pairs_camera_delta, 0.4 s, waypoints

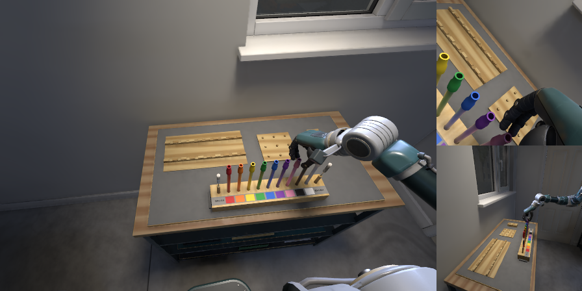R 251 45 600, 3 65 76, -42 -69 60, 21, tips 14 29 124, 24 65 125, 7 65 125, -10 40 66, -21 39 59. Base. Head -10 52. Camera 715, 0 -61 -79

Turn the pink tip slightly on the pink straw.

position x=+0 y=+1 z=+0 rotation rx=+0.1 ry=+0.0 rz=-0.1 grip=-6 thumb thumb_x=+1 thumb_y=+3 thumb_z=+1 index index_x=+0 index_y=-5 index_z=+0 middle middle_x=+0 middle_y=-5 middle_z=+0 ring ring_x=+0 ring_y=+1 ring_z=-1 little little_x=+0 little_y=+0 little_z=+0 | base forward=+0 left=+0 turn_left=+0.0
